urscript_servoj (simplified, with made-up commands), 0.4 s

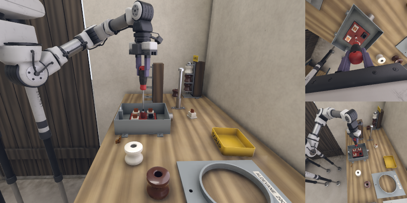R joints -63 114 75 105 62 98 -98, 681 37 233, -1 -1 -100, 77 -63 0, 31. Torso joints 609. Base. Camera 706 -598 330, 2 94 -33, 100 -2 1
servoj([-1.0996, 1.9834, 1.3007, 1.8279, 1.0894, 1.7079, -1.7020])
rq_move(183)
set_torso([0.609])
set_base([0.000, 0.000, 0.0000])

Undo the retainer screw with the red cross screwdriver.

servoj([-1.1149, 2.0164, 1.3268, 1.8377, 1.0690, 1.6684, -2.5572])
rq_move(205)
set_base([0.000, 0.000, 0.0001])
